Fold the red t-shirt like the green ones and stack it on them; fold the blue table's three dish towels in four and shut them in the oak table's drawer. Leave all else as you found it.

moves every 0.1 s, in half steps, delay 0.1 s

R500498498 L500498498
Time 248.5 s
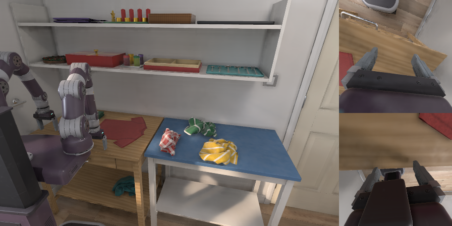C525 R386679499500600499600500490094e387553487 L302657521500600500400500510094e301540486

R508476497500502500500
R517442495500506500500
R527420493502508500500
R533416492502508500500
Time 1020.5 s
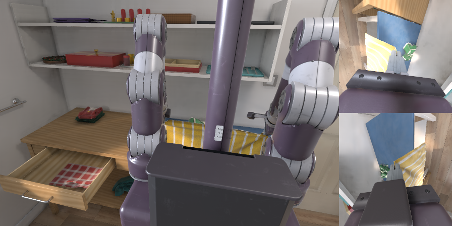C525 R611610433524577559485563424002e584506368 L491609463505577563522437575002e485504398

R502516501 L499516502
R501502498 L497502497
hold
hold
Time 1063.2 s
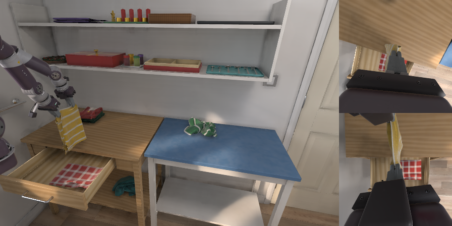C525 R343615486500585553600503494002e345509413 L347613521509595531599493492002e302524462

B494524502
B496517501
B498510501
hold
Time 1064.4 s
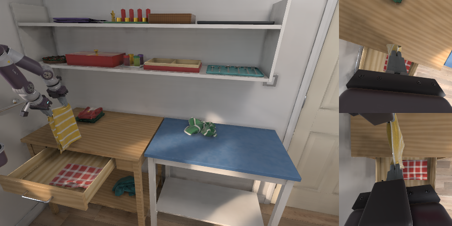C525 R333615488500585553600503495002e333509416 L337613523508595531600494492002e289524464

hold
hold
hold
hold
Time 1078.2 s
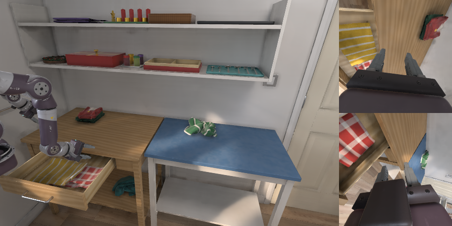C525 R394658461541561567531421553046e372554424 L307634511525585547532447579055e278525454

B506447506
B506442507
B507438508
B508434508
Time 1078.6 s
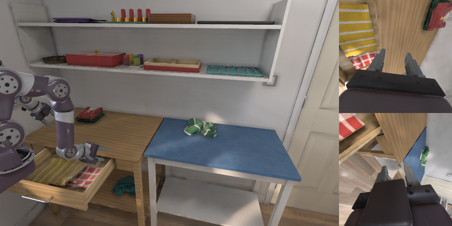C525 R412658457540561568531421553046e394554419 L324634506524585547531447579055e299525447

B508431508
B508429508
B509429508
B509429508
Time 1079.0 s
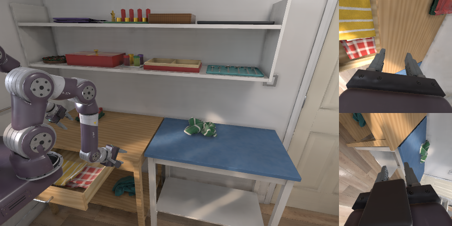C525 R442658450538562569529421554046e422554413 L353634497523585548529447580055e326525439

L497498499500498500500 B508428509
B508429509
B508431508
B508433508
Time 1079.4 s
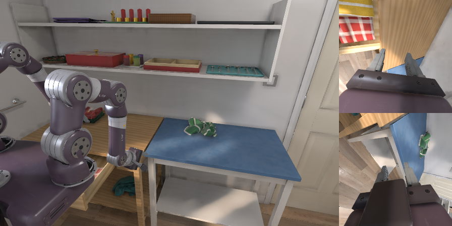C525 R470658446536561570528421555046e451554407 L380634490521585549526447581055e354525430

B508436508
B507439507
B506444506
B506449506
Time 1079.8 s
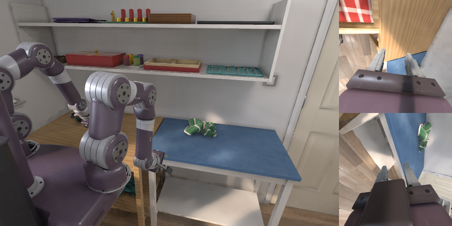C525 R496658442534562571527421556046e477554403 L405634484519585549524447581055e381525424

B506455505
B505460505
L496500501 B504466504
B503473503
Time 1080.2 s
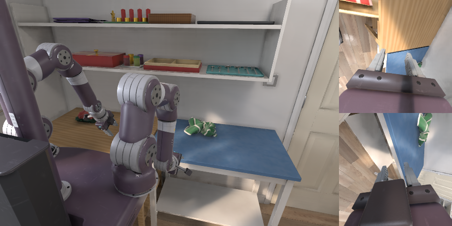C525 R515658439533562572526421556046e497554401 L423633480519585550523447582055e399525420

B502480502
B501487502
B500494501
B502495500
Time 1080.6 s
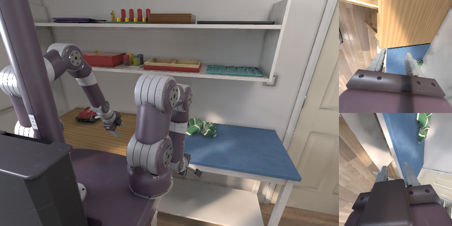C525 R523658438532562572525421556046e505554399 L431634478518585550522447582055e408525418

B505491501
B508483502
B512474502
B516466502
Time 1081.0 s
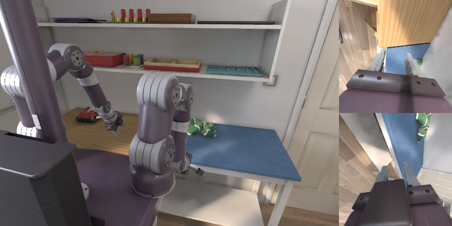C525 R526658439533561572525421556046e510554400 L433634479519585550522447582055e413525419

B519459503
B522453504
B524448504
B526444505
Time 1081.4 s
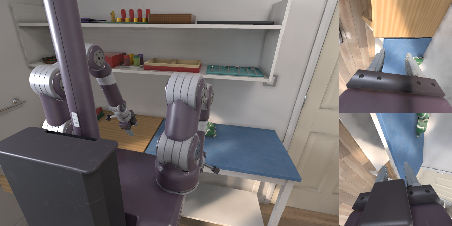C525 R545658443532561572524421556046e528554404 L452634482518585550521447582055e431525421

B528441505
B529438505
B529437505
B530436505
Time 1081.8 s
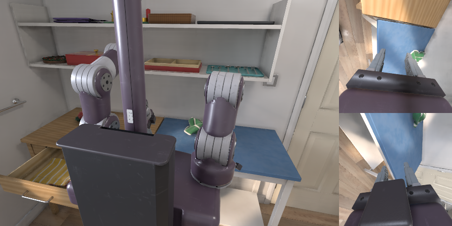C525 R571658449531561573524421557046e555554409 L478634486517585550520447582055e457525425

B530437505
B528440505
B526443504
B524448504
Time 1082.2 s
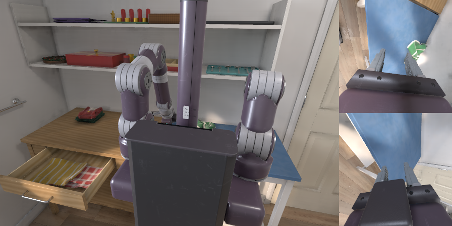C525 R597658455530562573523421557046e584554416 L503634491516585550519447583055e486525430

B522453504
B520458503
B517465503
B513473502
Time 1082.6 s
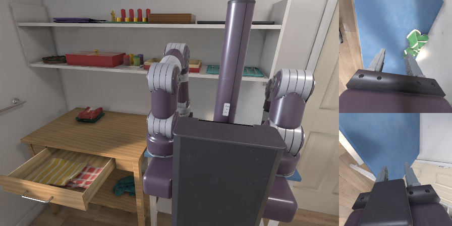C525 R619658460529562573522421557046e606554421 L525634496516585551518447583055e508525434

B509481501
B505489501
hold
hold
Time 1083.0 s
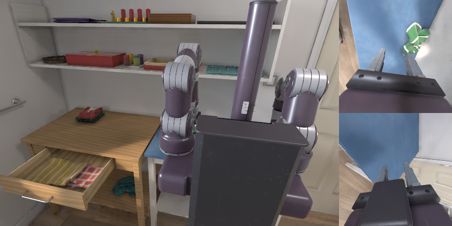C525 R631658463528562574522421557046e615553423 L536634498515585551518447583055e517525436

hold
hold
hold
hold
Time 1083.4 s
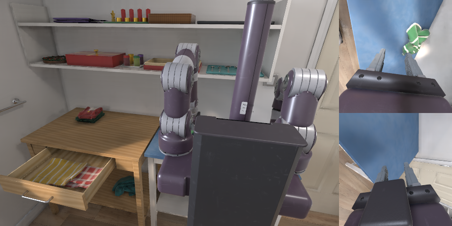C525 R630658463528561574522421557046e615554423 L536634498516585551517447583055e517525436

hold
hold
L517506516498490492500
L538516534497480482500
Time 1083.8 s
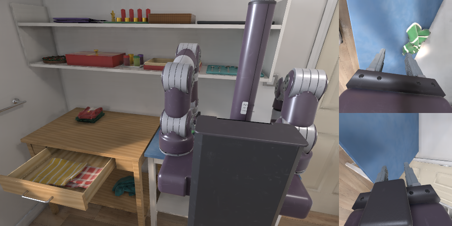C525 R631658463528561574522421557046e615554423 L536634498515585551518447583055e517525436

L546520542496476480500
L548520540496476480500
L545520537496476480500
L544518535496476480500
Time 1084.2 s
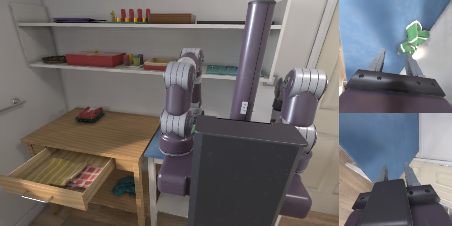C525 R631658464528562574522421558046e615554423 L545638507518584551497449586055e522531443

L542518535496474480500
L542522535496474480497
L542522535496476480497
L540522536496476480500
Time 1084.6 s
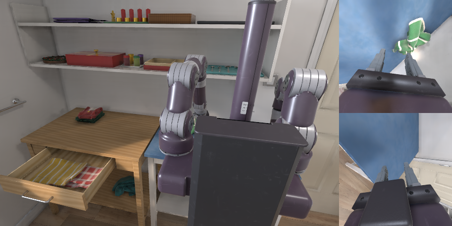C525 R631658463528561574522421557046e615554423 L553642514520584551476454585055e527538450

L540522534496476480500
L539524532496476480500
L537524531494478481500
L537524531495478483500
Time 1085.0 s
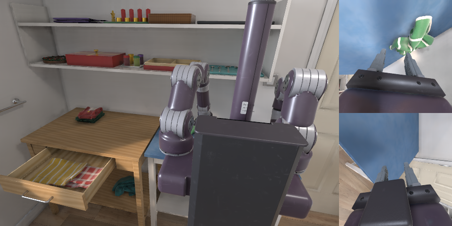C525 R631658463528562574522421557046e615554423 L562648523523582552453463580052e531546455

L537524531493478483500
L536526529493478483500
L534526529495478483500
Re501500502 L533526527493478483500e517550516
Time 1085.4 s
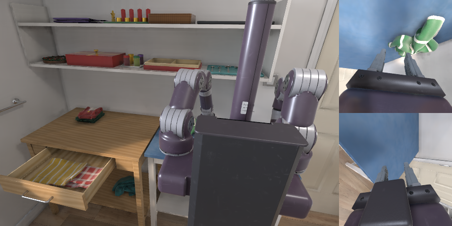C525 R631658463528562574522421557046e615554423 L570654530525582551436474573052e535555459

L533528527493478485500e519548521
L532528528493478485500e522542525
L532528528493478485500
L530532524493478485500
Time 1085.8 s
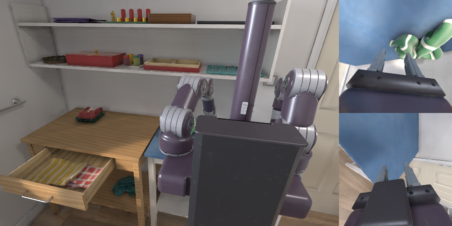C525 R631658463528561574522421557046e615553424 L577661537526582550423487562052e539564464

L530530522495478485500
L525528522495478485500
L515516514497486490500
L506504505
